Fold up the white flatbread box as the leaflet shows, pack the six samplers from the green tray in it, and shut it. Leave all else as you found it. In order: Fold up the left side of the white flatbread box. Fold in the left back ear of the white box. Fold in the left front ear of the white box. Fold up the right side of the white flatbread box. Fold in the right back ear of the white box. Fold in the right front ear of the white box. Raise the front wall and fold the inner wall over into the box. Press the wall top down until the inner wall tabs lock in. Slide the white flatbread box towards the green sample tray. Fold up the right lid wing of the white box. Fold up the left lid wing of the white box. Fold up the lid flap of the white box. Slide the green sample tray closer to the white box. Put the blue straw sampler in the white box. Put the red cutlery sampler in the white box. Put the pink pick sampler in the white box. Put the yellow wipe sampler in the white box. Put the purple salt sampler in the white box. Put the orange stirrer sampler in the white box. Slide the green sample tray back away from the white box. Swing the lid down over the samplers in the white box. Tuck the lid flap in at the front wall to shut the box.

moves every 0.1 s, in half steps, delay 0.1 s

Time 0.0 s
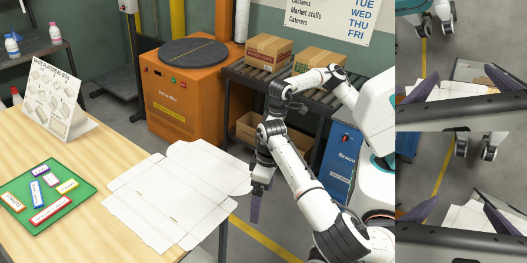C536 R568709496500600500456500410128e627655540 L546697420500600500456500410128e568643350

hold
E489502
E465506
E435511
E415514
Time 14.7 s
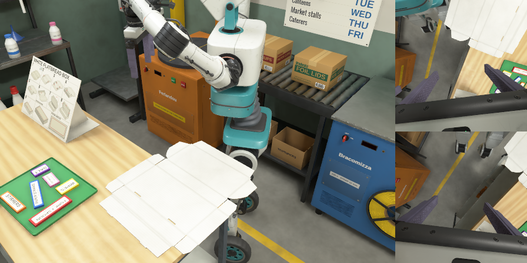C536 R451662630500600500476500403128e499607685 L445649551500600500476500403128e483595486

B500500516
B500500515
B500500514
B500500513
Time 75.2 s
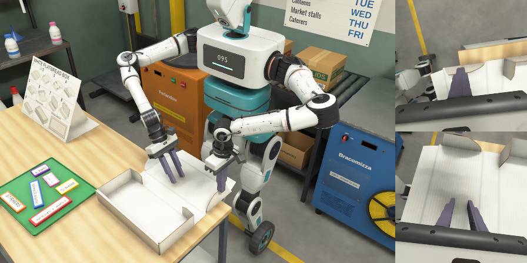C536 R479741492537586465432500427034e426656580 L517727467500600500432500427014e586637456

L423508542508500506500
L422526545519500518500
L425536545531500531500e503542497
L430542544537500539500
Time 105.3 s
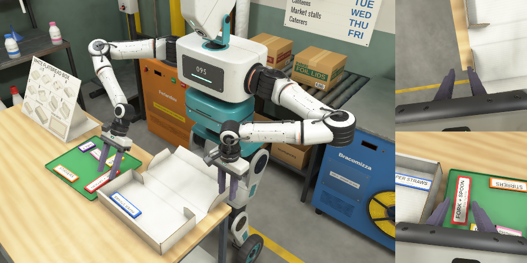C536 R406739496466585459422500563060e398644582 L523721452500600500428500570035e597641440

R500510500
hold
R500500500
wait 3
R500458500
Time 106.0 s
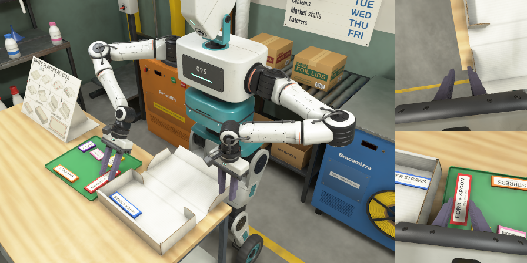C536 R406740496466585459422500563043e398645581 L523721452500600500428500570035e597642440

R501416499500498500500e499448523
R509406492501494499500e502442517
R516420479501486499500e504454510
R537446452500468500500e506466486
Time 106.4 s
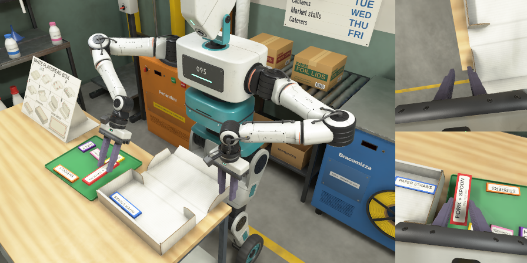C536 R407724495468585458420500560043e399635585 L523721452500600500428500570035e597642440

R561470427500450500500e509476462
R576486411500438500500e511486447
R583492401500432500500e515492434
R586496401499430499500e520496427
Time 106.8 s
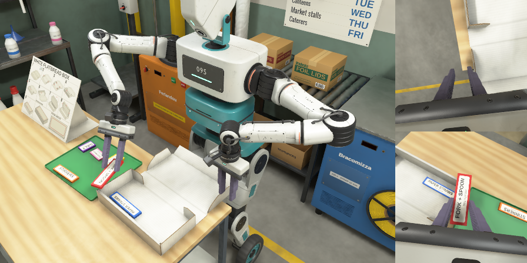C536 R419718481484585450405500531043e400631577 L523721452500600500428500570035e597642440

R587496403499430499500e523506424
R584496406497430500500e526524422
R581498408497432500500
R581498408497432500500
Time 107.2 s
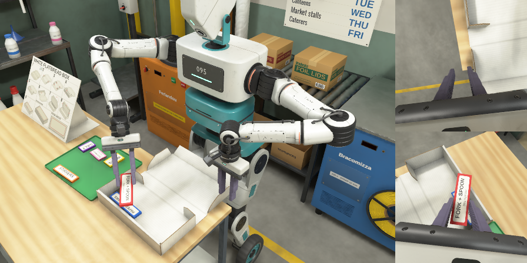C536 R440717457514585450404500472043e407636556 L523721452500600500428500570035e597642440

R581500411500432500500
R569510428499442499500
R553522445497456500500
R528536469496476501500
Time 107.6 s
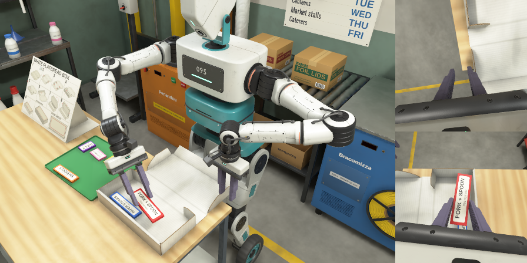C536 R456718440537585462426501432043e421649537 L523721452500600500428500570035e597642440

R512550489499492501500
R499558499499498501500
R497558500
R499558501
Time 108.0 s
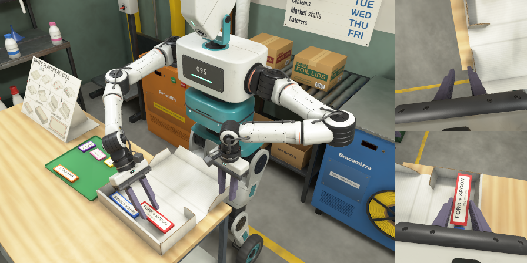C536 R459729437539585464432500427043e424657535 L523721452500600500428500570035e597642440

R500556500500500500510
R500540500500500500509
R500522500
hold
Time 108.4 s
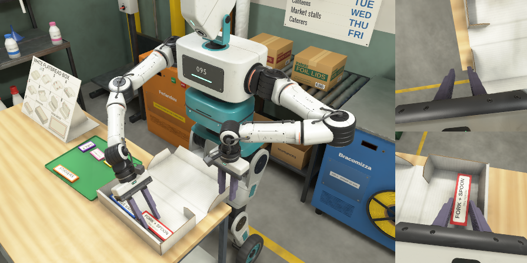C536 R459739437540584464432500427044e427662534 L523721452500600500428500570035e597642440

hold
hold
hold
hold
R500458500
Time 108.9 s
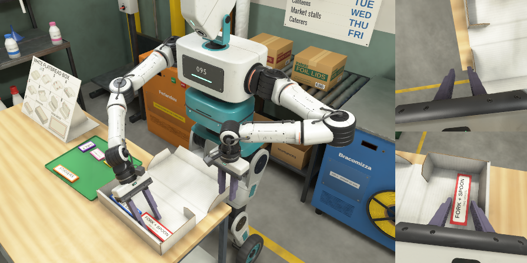C536 R458740437539585464432500427052e427663534 L523721452500600500428500570035e597642440

R499418501
R494408508501500501500
R486424521503500503504
R469452545505500506500
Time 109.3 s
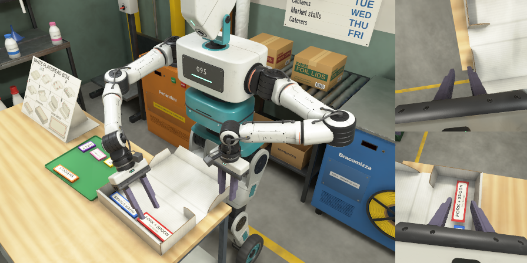C536 R458724439538585464432500427052e423654536 L523721452500600500428500570035e597642440

R451478570510502507500
R440496585511502509500e450466557
R434506591512500510500e455470563
R431510596512500510500e458474566
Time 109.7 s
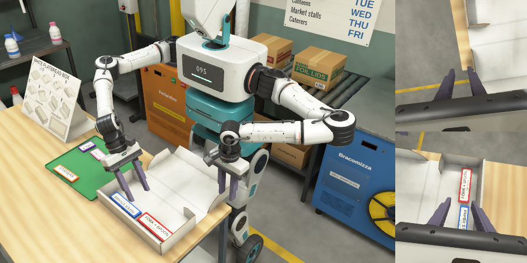C536 R444720457531590470431500428056e410644549 L523721452500600500428500570035e597642440

R430510598512502510500
R431508596514502512500
R431510596514500512500
R431508596514500512500
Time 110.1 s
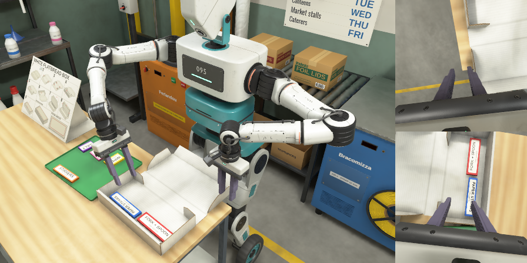C536 R429722478522595477430500429056e403640565 L523721452500600500428500570035e597642440

R431508596514502512500
R431508596514502512500
R431508596512500510500e489486565
R431508596512500510500
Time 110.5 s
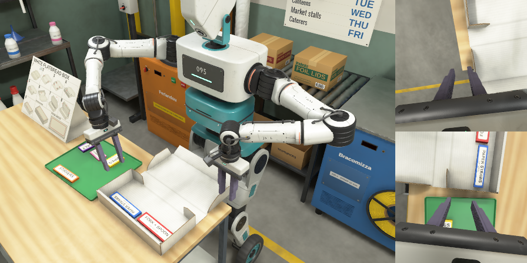C536 R414723499514598486429500429056e399637581 L523721452500600500428500570035e597642440

R431506596514502512500
R431506596514502512500
R430506595514502512500
R431508596514502512500e503498560
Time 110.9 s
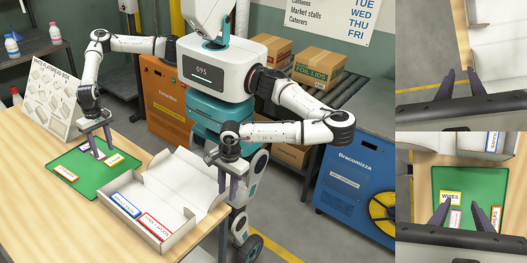C536 R399725520505600495428500430056e398636596 L523721452500600500428500570035e597642440

R437506588511500512500e506496557
R463504554507500507500
R488502519
hold
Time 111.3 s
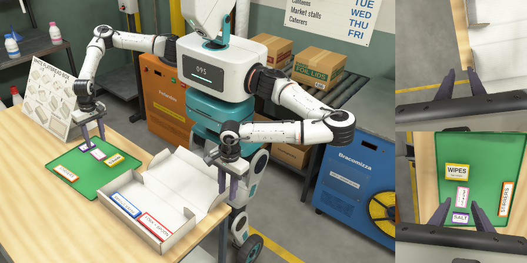C536 R390726533500600500428500431056e399636605 L523721452500600500428500570035e597642440

hold
hold
hold
R500528500
R499558501
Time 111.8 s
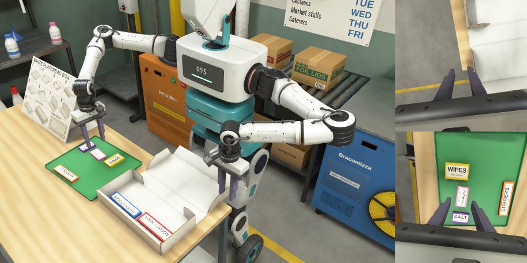C536 R390726533500600500428500431056e399637604 L523721452500600500428500570035e597642440

R497568506
R498562504500500500474
R500544503
R500522500
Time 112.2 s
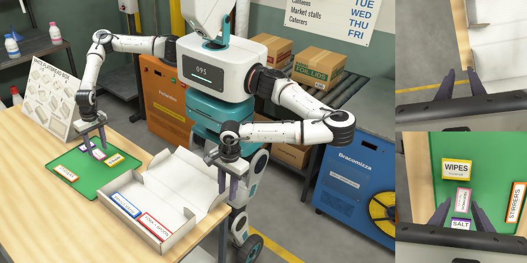C536 R390740534500600500428500431056e398642601 L523721452500600500428500570035e597642440

hold
R500502500
hold
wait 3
R500460500
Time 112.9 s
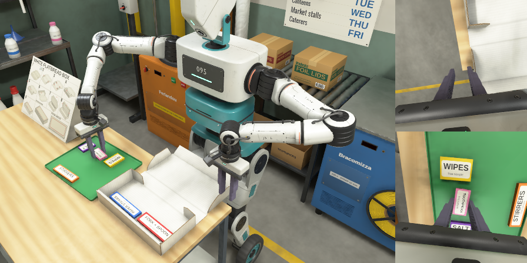C536 R390741534500600500428500431038e398642601 L523721452500600500428500570035e597642440

R500418500e505466517
R504402496501502499500
R513414488501510499500
R533440464501524499500
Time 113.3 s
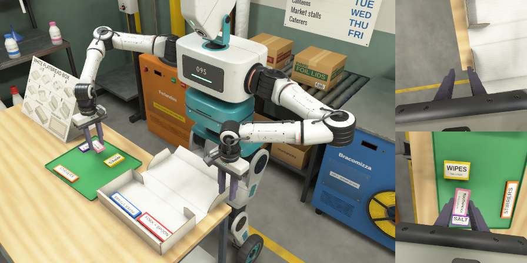C536 R390725533500600500427500432038e399635604 L523721452500600500428500570035e597642440

R552464441501540499500
R568484421500554500500
R578496411500560500500e502482408
R581500408500562500500e510480398
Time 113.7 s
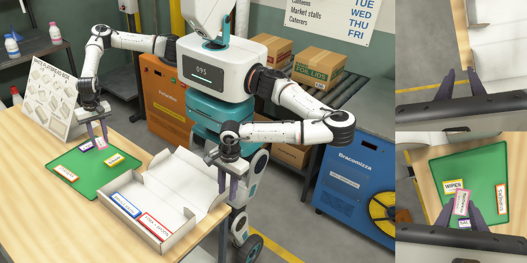C536 R403718519500600501408500460038e399631588 L523721452500600500428500570035e597642440

R580500407497564500500e517484400
R581502408497564500500e524490402
R581500408497564500500
R581500408499564501500
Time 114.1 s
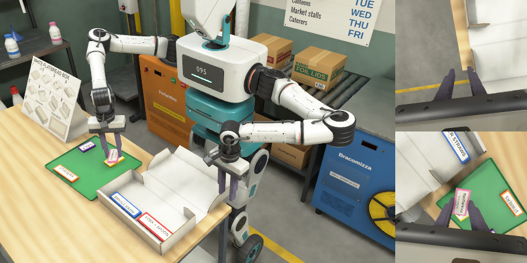C536 R420718499500600501400500507038e405628565 L523721452500600500428500570035e597642440

R580500410500564500500
R578502411499564499500
R575506417497560500500
R559522434499546501500
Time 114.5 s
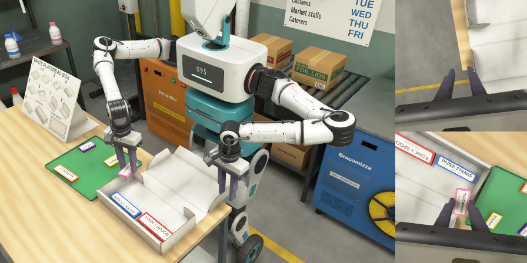C536 R438719479500600501415500553038e416630544 L523721452500600500428500570035e597642440

R539538453499530501500
R518558478497516500500
R503570494e508532485
R500574500
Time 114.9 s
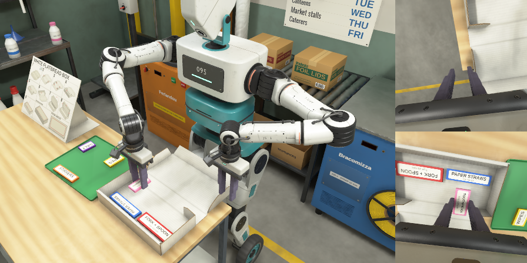C536 R446729471500600501427500569038e422636536 L523721452500600500428500570035e597642440

R500570500500500500510
R499550501500500500508
R499524501
R499506499
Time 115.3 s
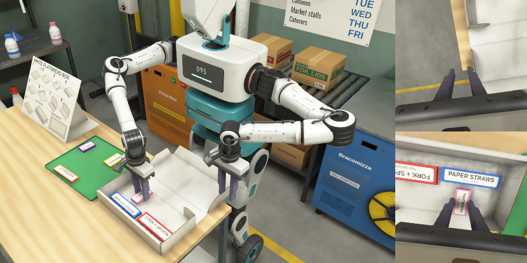C536 R446741471500600501427500568038e423643535 L523721452500600500428500570035e597642440

R500502500
hold
hold
hold
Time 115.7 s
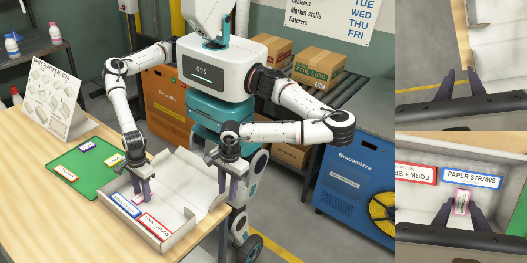C536 R446742471500600500427500568046e423643535 L523721452500600500428500570035e597642440

hold
R500458500
R499416501
R496402504
R491416514500500500520
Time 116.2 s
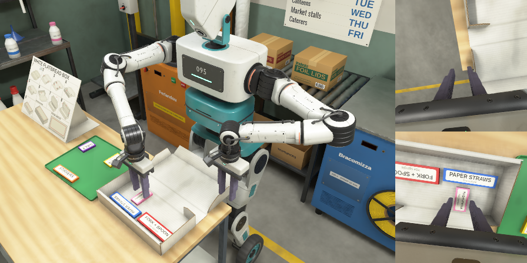C536 R445730471500600500427500568046e421634538 L523721452500600500428500570035e597642440

R474444537
R457474562
R442496581
R436508592e449486586
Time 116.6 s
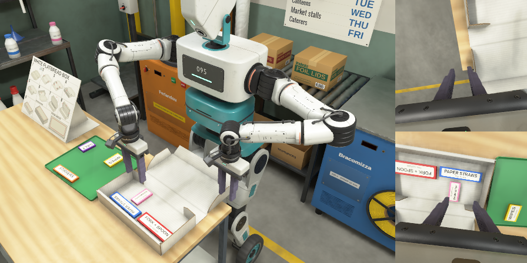C536 R438720481500600499427500568066e412628550 L523721452500600500428500570035e597642440

R433514598e454490592
R431514596501498501500
R430514598
R431514599
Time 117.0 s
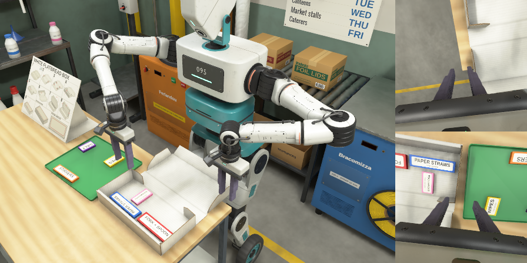C536 R423722502499600499426500568066e403627572 L523721452500600500428500570035e597642440

R433516598
R437514588501498499500
R461508555
R488504519
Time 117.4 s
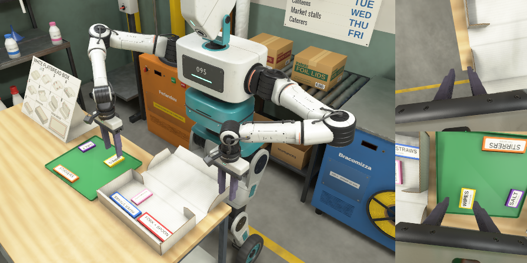C536 R409725522500600499426501567066e399630592 L523721452500600500428500570035e597642440

R499500501
hold
R500504500
R501528499
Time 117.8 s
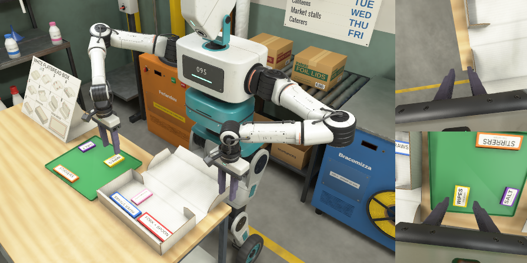C536 R409726523500600500426500567066e399630592 L523721452500600500428500570035e597642440

R502554496
R503564494501500501500
R504562496501500501473e495534483
R501544499
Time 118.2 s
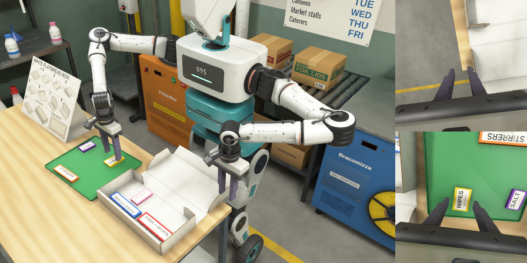C536 R409737522500600501426499567066e398636587 L523721452500600500428500570035e597642440

R500522500
R500506500
hold
hold
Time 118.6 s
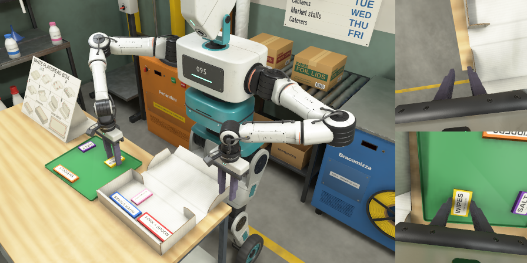C536 R409741522500600501426499567048e398638587 L523721452500600500428500570035e597642440

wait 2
R500460500
R501418499
R506404495
R512414486
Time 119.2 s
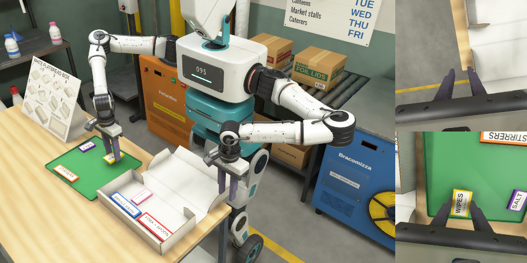C536 R410730522499600500426499567048e399633590 L523721452500600500428500570035e597642440

R530438462
R548464437e511472432
R561486416
R570496405
